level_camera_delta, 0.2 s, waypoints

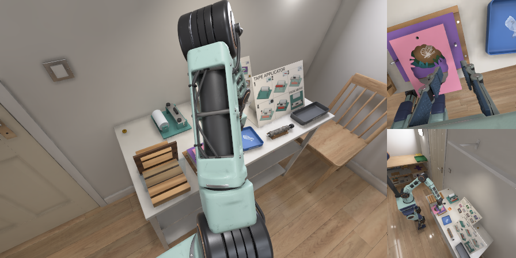R 160 655 535, 0 100 -1, 87 0 49, 45. Base. Head -29 46. Camera 766, 0 72 70, 100 0 0

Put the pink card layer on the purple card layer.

R497522500500499501495 B500500500
